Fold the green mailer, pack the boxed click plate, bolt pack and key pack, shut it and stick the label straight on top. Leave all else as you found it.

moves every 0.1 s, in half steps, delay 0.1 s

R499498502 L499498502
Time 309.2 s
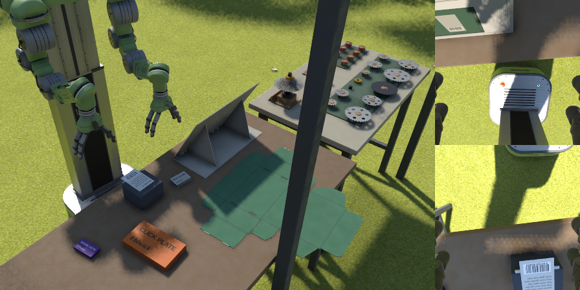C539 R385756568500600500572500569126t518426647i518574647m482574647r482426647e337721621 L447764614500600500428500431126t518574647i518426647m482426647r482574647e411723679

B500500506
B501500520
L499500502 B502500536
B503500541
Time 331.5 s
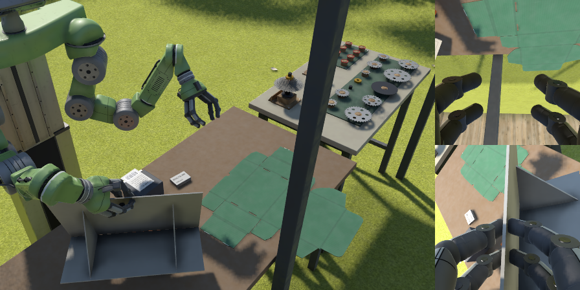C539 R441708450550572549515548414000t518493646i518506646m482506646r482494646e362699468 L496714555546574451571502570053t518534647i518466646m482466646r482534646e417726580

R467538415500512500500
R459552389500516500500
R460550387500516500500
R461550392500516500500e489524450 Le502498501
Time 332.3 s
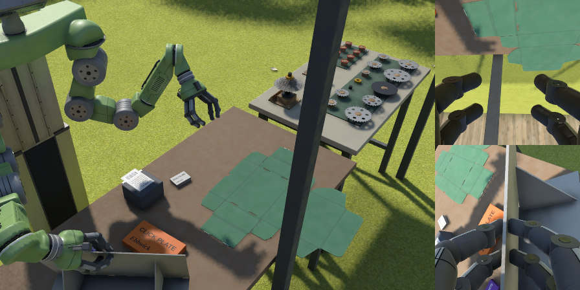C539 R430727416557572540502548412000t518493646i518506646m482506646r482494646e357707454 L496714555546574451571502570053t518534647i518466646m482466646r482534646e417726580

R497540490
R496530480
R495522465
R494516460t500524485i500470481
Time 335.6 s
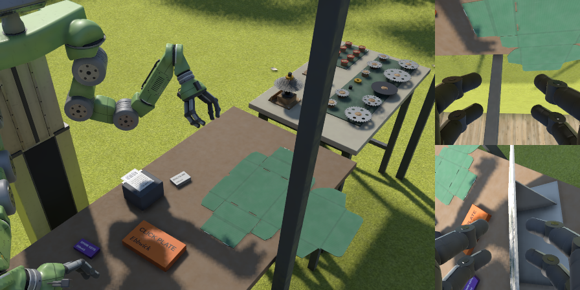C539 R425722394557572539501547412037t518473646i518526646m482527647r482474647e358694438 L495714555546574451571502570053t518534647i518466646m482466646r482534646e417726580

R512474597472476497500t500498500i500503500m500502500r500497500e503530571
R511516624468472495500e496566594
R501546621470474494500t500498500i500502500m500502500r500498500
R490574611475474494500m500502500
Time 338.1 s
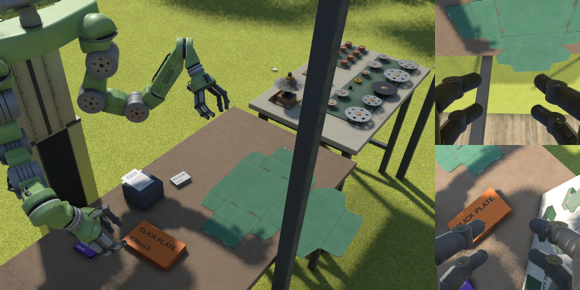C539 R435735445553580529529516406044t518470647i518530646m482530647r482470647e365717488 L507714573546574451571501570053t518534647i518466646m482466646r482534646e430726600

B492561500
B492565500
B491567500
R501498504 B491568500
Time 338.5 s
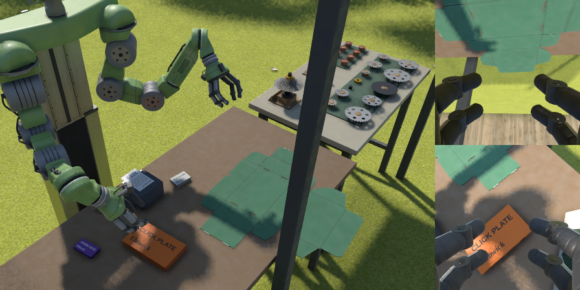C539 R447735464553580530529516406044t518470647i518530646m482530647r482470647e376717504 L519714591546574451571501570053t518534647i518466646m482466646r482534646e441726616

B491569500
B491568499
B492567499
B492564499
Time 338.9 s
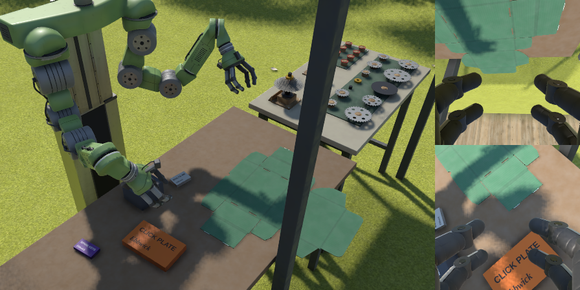C539 R463735488553580529528516405044t518470647i518530646m482530647r482470647e391717528 L534714615546574451571502570053t518534647i518466646m482466646r482534646e456726640

B492560500
B493555500
B494550500
B494544500
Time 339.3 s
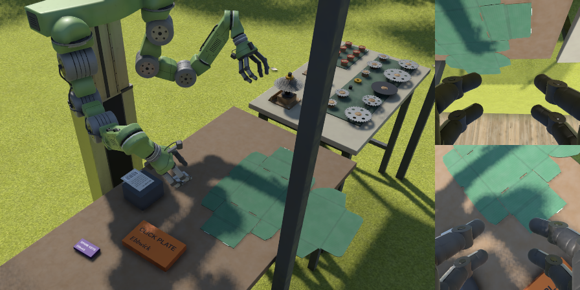C539 R477735509553580529528516405044t518470647i518530646m482530647r482470647e405717549 L549714637546574451572502570053t518534647i518466646m482466646r482534646e470726661

B495537500
B496531500
B497523499
B498514500
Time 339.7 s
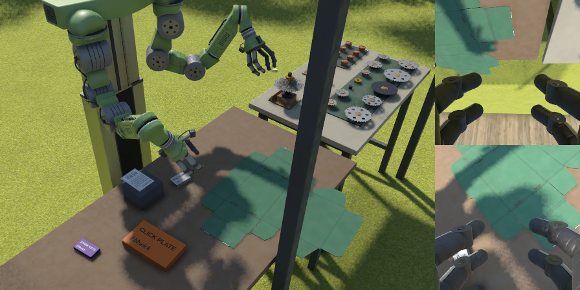C539 R486735523553580529528516405044t518470647i518530646m482530647r482470647e414717563 L557714650546574451572502570053t518534647i518466646m482466646r482534646e479726675

hold
hold
hold
R489534532492490512500t500498500i500502500m500502500r500498500 B500500500
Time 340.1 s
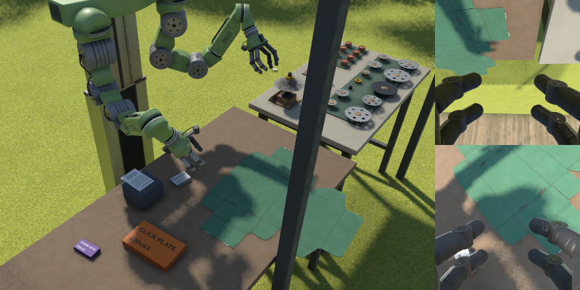C539 R487735526553580529528516405044t518470647i518530646m482530647r482470647e416717566 L559714653546574451572502570053t518534647i518466646m482466646r482534646e481726678

R483568570484480522500t500497500i500503500m500503500r500497500
R478588590480474529500t500496500i500504500m500504500r500495500e489526564
R479584588478474528500t500498500r500497500e487522563
R474584588478472528500t500496500i500505500m500504500r500495500e483524564
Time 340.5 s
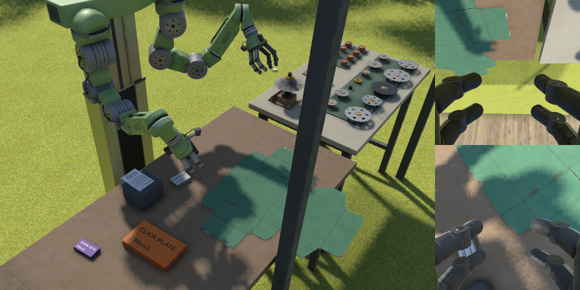C539 R484746536539588527537512408049t518467647i518532646m482532647r482468647e414721574 L559714653546574451572502570053t518534647i518466646m482466646r482534646e481726678

R471582587478472528500t500497500i500503500r500497500e476526564
R470578589476474526500t500495500i500505500m500505500r500495500e471528562
R469576591475474525500t500498500i500502500m500503500r500498500e466534558
R468574595473474525500t500495500i500505500m500505500r500495500
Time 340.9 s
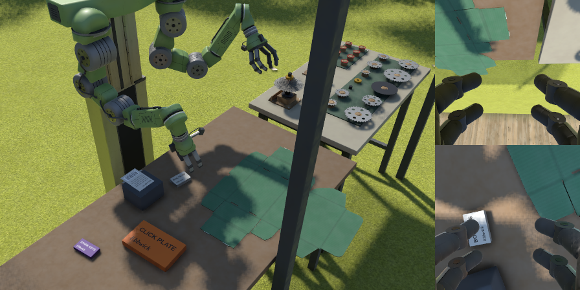C539 R478764554516597516552505415057t518463646i518536646m482536647r482463647e409727588 L559714653546574451572502570053t518534647i518466646m482466646r482534646e481726678

R469566591473476523500
R478540558485484514500
hold
R497502501
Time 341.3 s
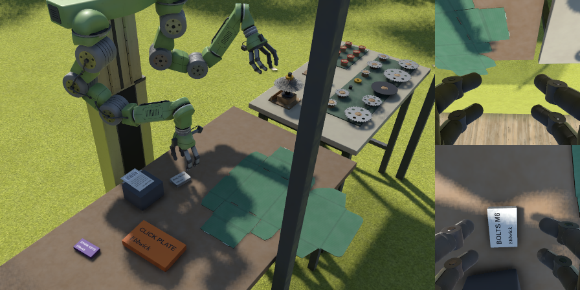C539 R472777571500600500565500424066t518459646i518541646m482541647r482459647e402733597 L559714653546574451572502570053t518534647i518466646m482466646r482534646e481726678

R499500497500500500500
hold
hold
R489530501
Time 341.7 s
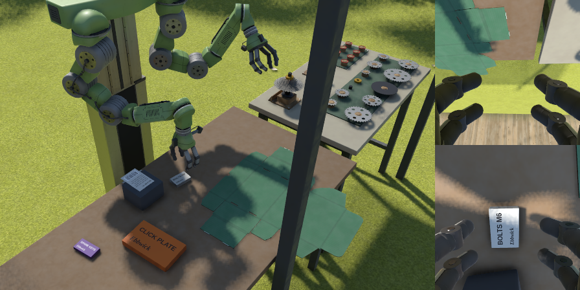C539 R472777571500600500566500425066t518459646i518541646m482541647r482459647e402733597 L559714653546574451572502570053t518534647i518466646m482466646r482534646e481727678

R481560500
R480568495
R485556493501500498500
R488550492
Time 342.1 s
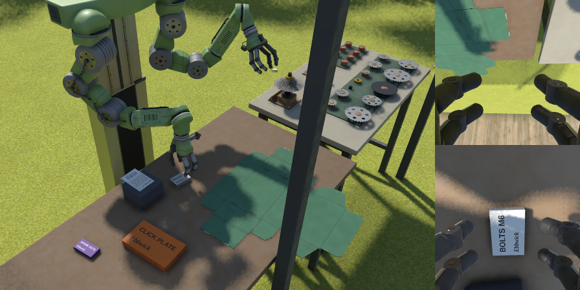C539 R470786570500600500566500424067t518459646i518541646m482541647r482459647e399737598 L559714653546574451572502570053t518534647i518466646m482466646r482534646e481727678

R488546492t500501500i500499500m500499500r500501500
R487538494
R491528497
R494514498
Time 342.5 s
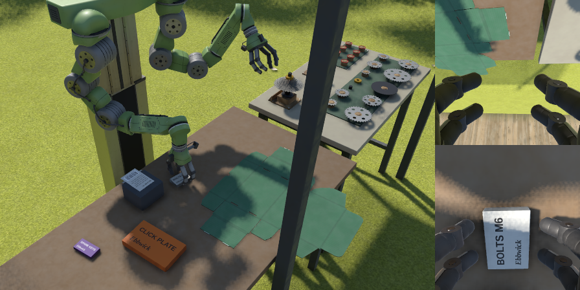C539 R468796569500600500565500424066t518459646i518541646m482541647r482459647e397741598 L559714653546574451572502570053t518534647i518466646m482466646r482534646e481727678

hold
hold
Rt500503500i500497500m500497500r500503500
Rt500508500i500492500m500492500r500508500
Rt500512500i500488500m500488500r500512500
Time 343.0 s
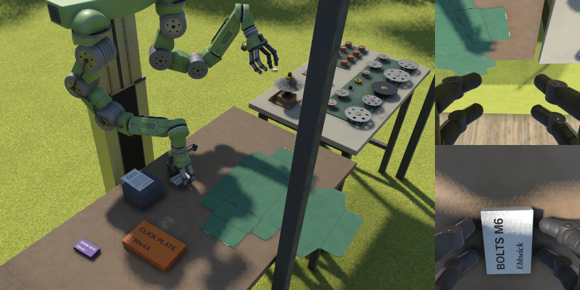C539 R467798568500600500565500424064t518460647i518540646m482540647r482460647e396742598 L559714653546574451572502570053t518534647i518466646m482466646r482534646e481727678

Rt500501500i500498500m500498500r500502500
Rt500505499i500492499m500492499r500508499
Rt500510498i500486497m500486497r500514497
Rt500516496i500478494m500478494r500522494
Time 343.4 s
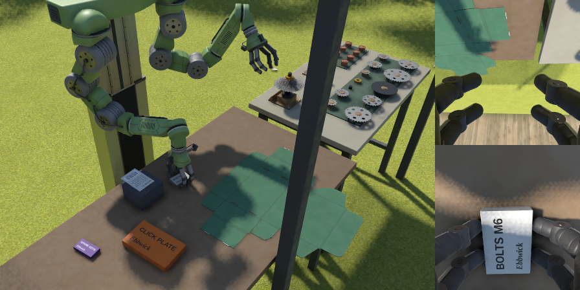C539 R467798568500600500565500424050t518467646i518533646m482532647r482467647e396742598 L559714653546574451572502570053t518534647i518466646m482466646r482534646e481727678

Ri500480495
hold
hold
R497484501
R497466501
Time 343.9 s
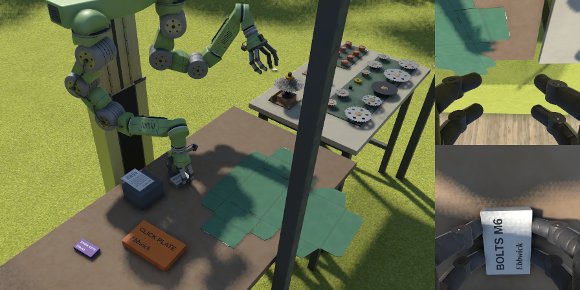C539 R467798568500600500565500424044t518470646i518530646m482530646r482470646e396741598 L559714653546574451572502570053t518534647i518466646m482466646r482534646e481727678

R498448499
R501440492
R520452454
R534470412500498500500
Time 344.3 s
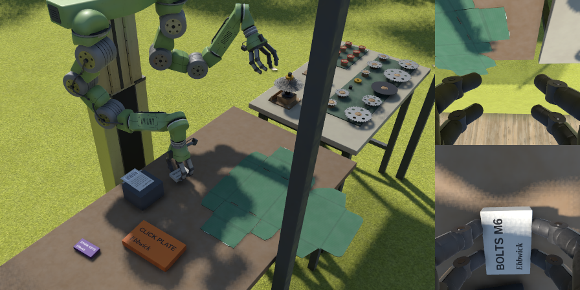C539 R467789568501600500566500425044t518470646i518530646m482530646r482470646e397738598 L559714653546574451572502570053t518534647i518466646m482466646r482534646e481727678

R525480384500496500500
R499486373
R471492374500500500500
R451498378
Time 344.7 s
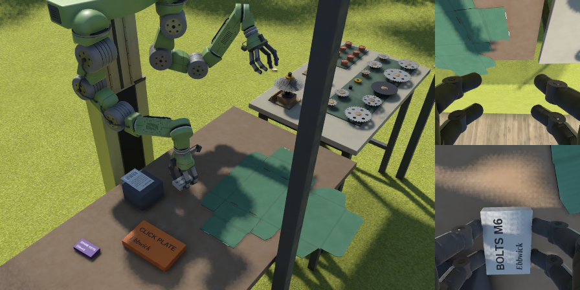C539 R472784547500600501567500426044t518470646i518530646m482530646r482470646e409736589 L559714653546574451572502570053t518534647i518466646m482466646r482534646e481727678

R436510383498502499500
R437520394497504501500
R457518433
R482508473
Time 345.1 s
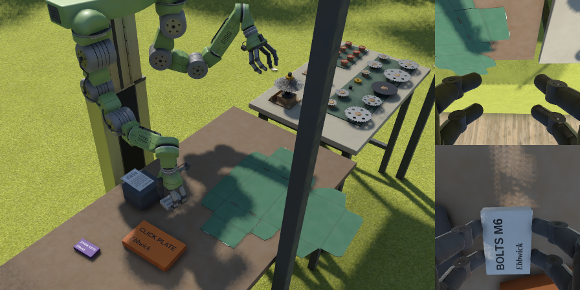C539 R460787521500600501565501424044t518470646i518530646m482530646r482470646e411736578 L559714653546574451572502570053t518534647i518466646m482466646r482534646e481727678

hold
R499498504498500499500
R499500504
R497516501
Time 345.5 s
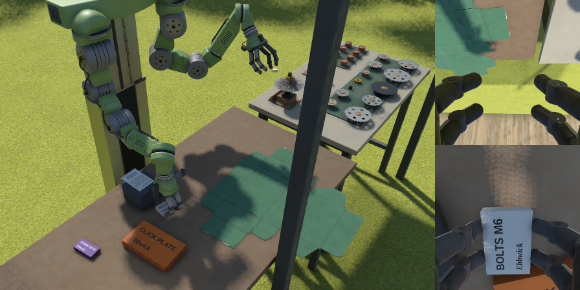C539 R459787519500600501565500424044t518470646i518530646m482530646r482470646e411736578 L559714653546574451572502570053t518534647i518466646m482466646r482534646e481727678

R498534499
R498542499
R499536502
R499532502
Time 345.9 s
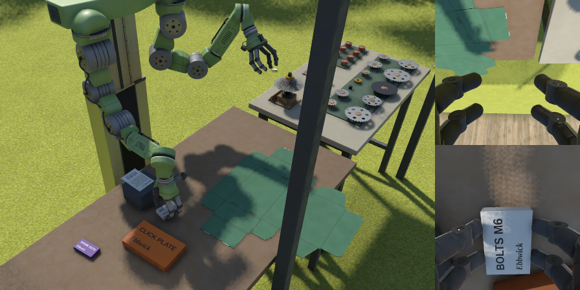C539 R459794519500600501565501424044t518470646i518530646m482530646r482470646e410739579 L559714653546574451572502570053t518534647i518466646m482466646r482534646e481727678

R499526502
R497516501
hold
hold
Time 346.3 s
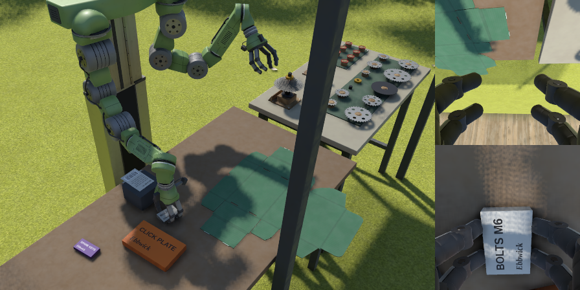C539 R459798519500600501565500424044t518470646i518530646m482530646r482470646e410740579 L559714653546574451572502570053t518534647i518466646m482466646r482534646e481727678

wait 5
R500502500t500506499i500490498m500490498r500510498
Rt500499500i500499500m500499500r500501500
Ri500501500m500501500r500499500
Rt500499500i500502500m500502500r500499500
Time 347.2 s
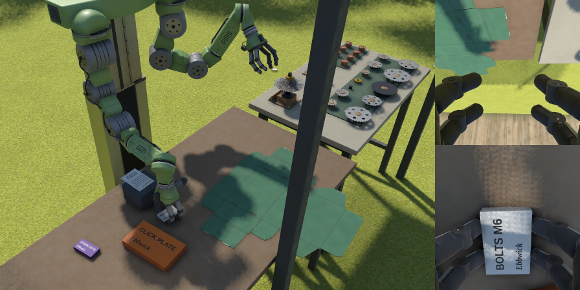C539 R459798519500600500565500424047t518468646i518531646m482531646r482468646e410740579 L559714653546574451572502570053t518534647i518466646m482466646r482534646e481727678

Rt500499500i500502500m500502500r500499500
Rt500498500i500502500m500502500r500498500
R497498501t500493500i500507500m500508500r500492500
R497498501m500509500r500493500
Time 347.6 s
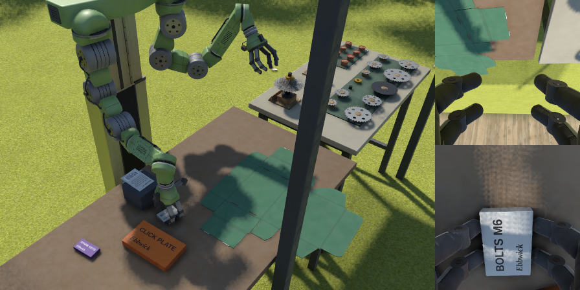C539 R459799519500600501565500424053t518465646i518534646m482534646r482465647e410740579 L559714653546574451572502570053t518534647i518466646m482466646r482534646e481727678

Rm500507500r500495500
Rm500502500
R501490503
R504474506
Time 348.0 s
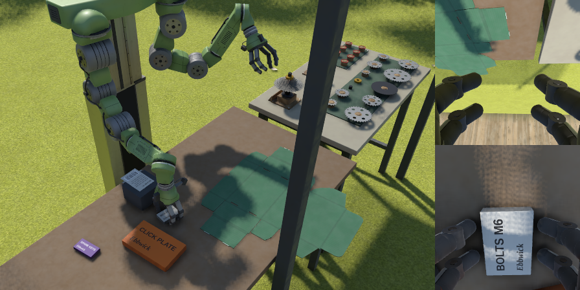C539 R459798519500600501565500424062t518461646i518539646m482540646r482461646e410740579 L559714653546574451572502570053t518534647i518466646m482466646r482534646e481727678

R509452510
R513432513
R516420516
R516418516
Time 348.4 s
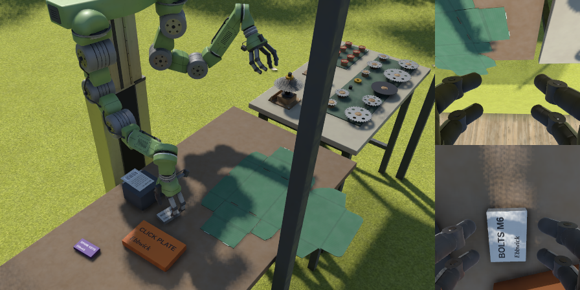C539 R462786522500600500565500424062t518460646i518539646m482540646r482461646e411735579 L559714653546574451572502570053t518534647i518466646m482466646r482534646e481727678

R513434513
R506466506
hold
R498500499
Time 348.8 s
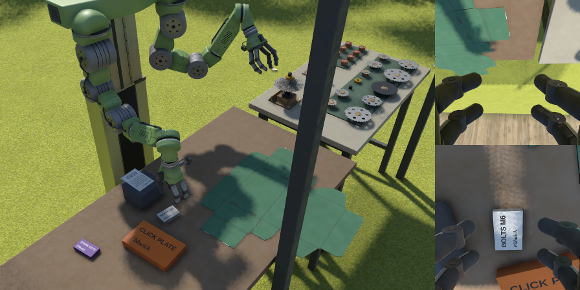C539 R464777524500600500565500424062t518460646i518539646m482540646r482461646e412731579 L559714653546574451572502570053t518534647i518466646m482466646r482534646e481727678

hold
R510500495499504497500t500502500i500497500m500497500r500503500 L507504492500504500500t500499500i500501500m500501500r500499500
R532498487496512492500t500507499i500490499m500490499r500510499 L522516474497508501500
R561496474494524485500t500501500i500499500m500499500r500501500 L544532445497514501500t500497500i500503500m500503500r500497500
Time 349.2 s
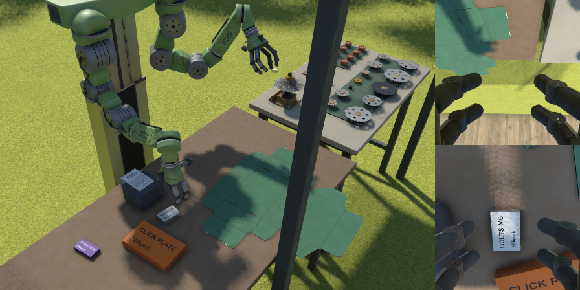C539 R467777522502600499562498422057t518463646i518536646m482537646r482464646e414731578 L561715651544574449573502568052t518534647i518466647m482466647r482534647e483727678

R589494461491534478500t500505500i500493500m500493500r500507500e537504470 L567546421498520499500t500493498i500510498m500510498r500490498e529510491
R608488448488538473500t500500501i500502501m500501501r500499501 L584556402499522496500t500498500i500502500m500502500r500498500
R622478438485542470500 L593566386503520492500
R624470434484544467500t500501500i500501500m500500501r500499500 L593570380505516491500t500501501i500498501m500498501r500502501
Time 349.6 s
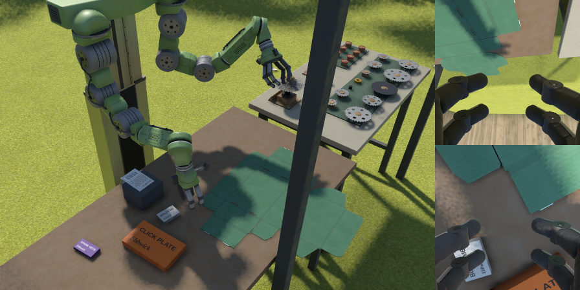C539 R488775512517598490539484409053t518465647i518534647m482534647r482466647e423730571 L577727631537574443583501556045t518531647i518470646m482470646r482530646e494729672

R619466437482542465500m500499500 L588574384510510491500
R609462440484540465500t500501500i500498500r500502500 L579572392511504491500t500497499i500504499m500504499r500496499
R599460445488538466500t500505499i500492499m500492498r500508498 L570568399513496492500t500499500i500501500m500501500r500499500
R589460450494536468500t500502500i500498500m500497500r500502500 L560564409513488494500t500498500i500502500m500502500r500498500
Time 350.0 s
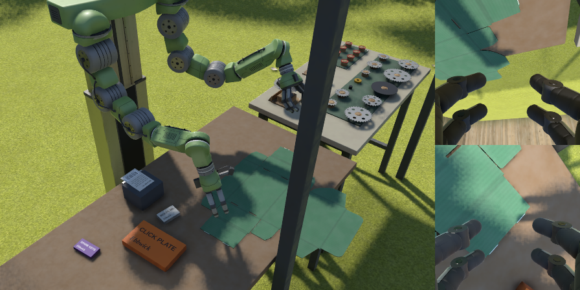C539 R512768499533591474506470405049t518467646i518532646m482532646r482468646e433725565 L595742608538577448585494552042t518529646i518472646m482472646r482529646e505729661

R578466457498536470500t500503500i500497500m500496500r500504500 L551560418513480498500t500494499i500508499m500508499r500492499
R568470462503536472500t500506500i500492499m500491499r500509499 L543552428510474501500t500498500i500503500m500503500r500497500
R557476469509536473500t500500501i500499500m500499500r500501500 L538544439507466504500i500500501m500500501r500500501
R547480474513538475500t500504499i500493499m500493499r500506499 L533538452504456508500i500498501m500498501r500502501
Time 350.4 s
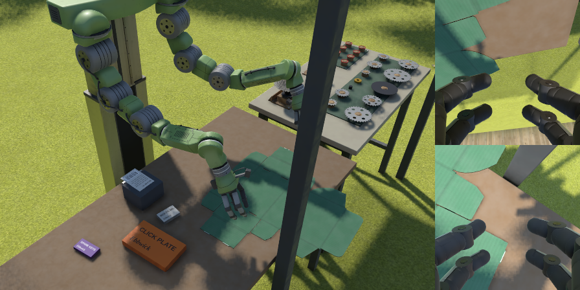C539 R526763491541585467480473406038t518472646i518526646m482525646r482475646e440720561 L604753595543580459577491563034t518526646i518476646m482476646r482525646e509726652

R539486479518538479500t500500501i500502501m500503501r500497501 L528528461501448509500
R529490482521538482500t500502500i500499500m500499500r500501500 L523520470497444508500t500499500i500501500m500501500r500499500
R522490486520534484500t500506499i500493499m500493499r500507499 L518512477494444506500
R513494492519530487500t500501500i500500501m500499500r500500501 L514506484494450504500t500498499i500503499m500503499r500497499
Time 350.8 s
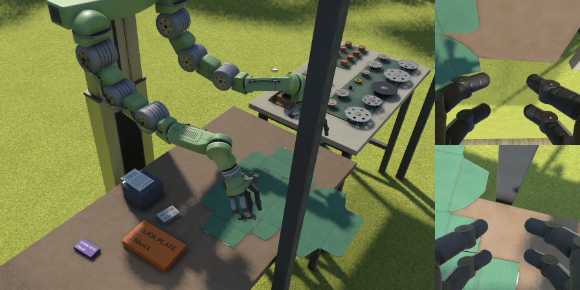C539 R535760486544583466450492414034t518474646i518524646m482524646r482476646e447712556 L611759587550584477547497588036t518526647i518474647m482474647r482526647e514718641

R508496494514522490500t500505499i500494499m500494499r500506499 L508500488495462503500t500493498i500510497m500510497r500490497
R505496497508514494500t500499501i500503501m500503501r500497501 L504498495496476501500t500498499i500503499m500503499r500497499
Lt500495499i500508498m500508498r500492498
Lt500503502i500495502m500495502r500505502
